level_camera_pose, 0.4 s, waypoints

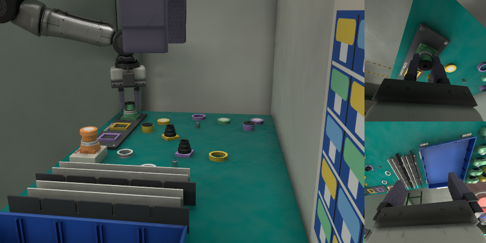R -24 22 375, 0 100 0, -16 0 -99, 94. L -153 249 1022, 0 100 0, 99 0 16, 29. Base. Camera 302, 0 29 96, 100 1 0
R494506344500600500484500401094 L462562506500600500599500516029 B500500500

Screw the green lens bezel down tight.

L462563506500600500572500430023
